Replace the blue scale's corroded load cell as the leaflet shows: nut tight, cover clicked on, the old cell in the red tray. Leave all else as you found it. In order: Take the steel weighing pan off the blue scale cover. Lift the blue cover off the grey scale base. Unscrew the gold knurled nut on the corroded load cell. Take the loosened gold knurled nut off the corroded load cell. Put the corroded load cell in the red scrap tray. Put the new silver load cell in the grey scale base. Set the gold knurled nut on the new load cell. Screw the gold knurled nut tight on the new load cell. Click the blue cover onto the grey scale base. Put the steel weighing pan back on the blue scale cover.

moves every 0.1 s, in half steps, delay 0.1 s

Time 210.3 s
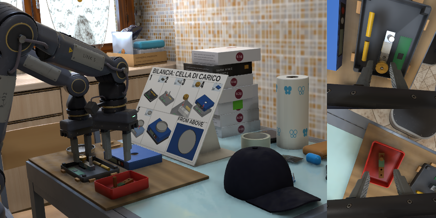C512 R467594542500600500410500544048e424506483 L433609594500600500442500418033e373509565

L497498499502386499500
L497498499502394499467
L497498499499432498500
L498500501500470500500
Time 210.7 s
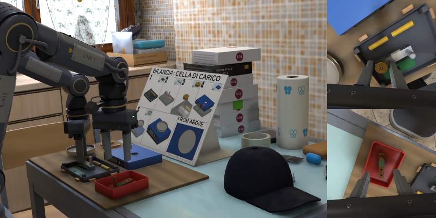C512 R467594542500600500410500544048e424506483 L433609594500600500509500400030e376512557

hold
hold
hold
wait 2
L497500499500546500500
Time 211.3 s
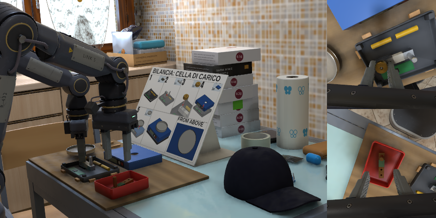C512 R467594542500600500410500544048e424506483 L433609594500600500512500401023e376512556

L497500499500592500500
L497500499500614500500
L498500501500616500500
L498500501500616500500
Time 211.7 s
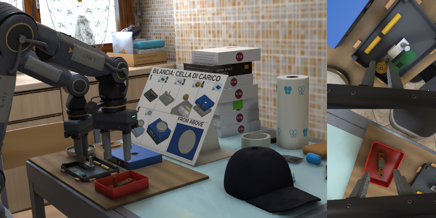C512 R467594542500600500410500544048e424506483 L433609594500600501442501419022e373509566

L498500501500614500500
L498500501500614500500
L498500501500614500500
L498500501500616500500
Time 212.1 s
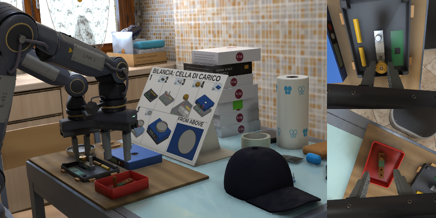C512 R467594542500600500410500544048e424506483 L433609594500600501402501478022e370507576

L498500501500614500500
L498500501500616500500
L498500501501614502500
L497500499501616502500
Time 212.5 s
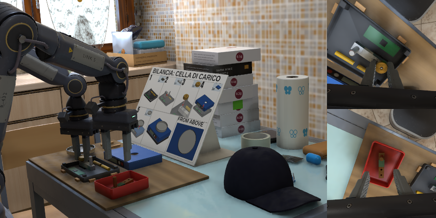C512 R467594542500600500410500544048e424506483 L433609594501600500418500557022e368507584

L497498499501616502500
L497498499500616500500e498504527
L497498499500616500500
L497498499501612502500
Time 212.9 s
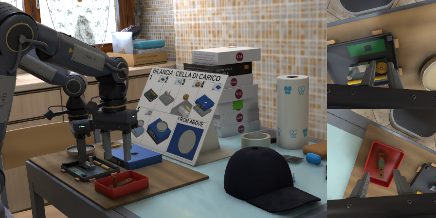C512 R467594542500600500410500544048e424505483 L433609594500600500498500600022e367508591

L498498501501610502500
L498498501500586500500
L497498499500556500500
L497498499500542500500
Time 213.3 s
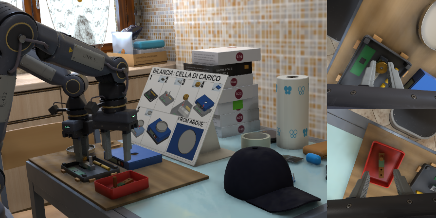C512 R467594542500600500410500544048e424505483 L433609594500600500557500582022e366509596

L497498499500538500500
L499498498500538500500
L499498498500538500500
L500498500500538500500
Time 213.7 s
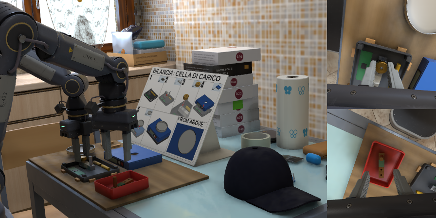C512 R467594542500600500410500544048e424505483 L433609594500600500577500564022e366510598

L498498501500538500500
L497498499500538500500
L497498499500538500500
L497498499500538500500
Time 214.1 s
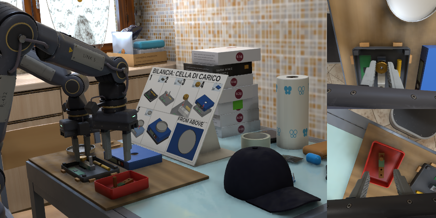C512 R467594542500600500410500544048e424505483 L433609594500600500590500543022e366511600

L497498499500538500500
L497498499500538500500
L497498499500538500500
L498498501502538499500
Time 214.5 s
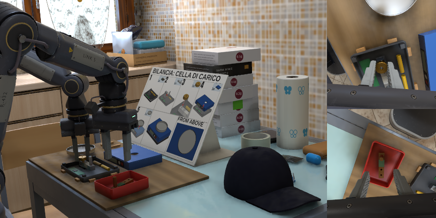C512 R467594542500600500410500544048e424505483 L433609594500600500599500517022e365511602

L498498501502538499500
L498498501500536500500
L497498499500542500500
L497498499500570500500
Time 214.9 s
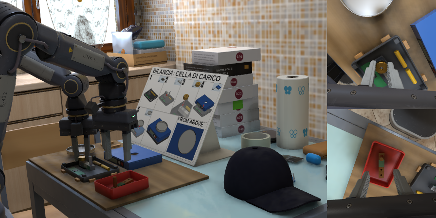C512 R467594542500600500410500544048e424505483 L433609594500600500599500489022e365512604

L497498499500596500500
L500498500500610500500
L498498501502608499500
L498498501502576499500
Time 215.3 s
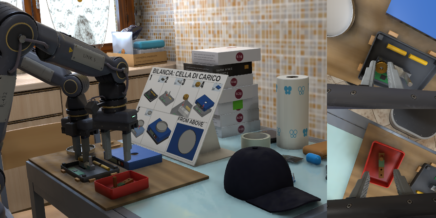C512 R467594542500600500410500544048e424505483 L433609594500600500569500428022e365515610

L497498499500542500500
L497498499500524500500
L497498499500520500500
L497498499500520500500
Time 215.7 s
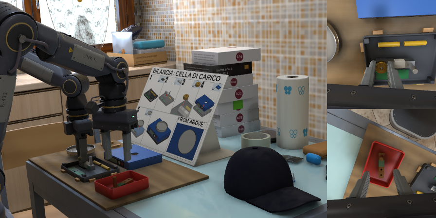C512 R467594542500600500410500544048e424505483 L433609594501600500543500410022e365516611

L497498499500520500500
L497498499500520500500
L497498499500520500500
L498498501500520500500
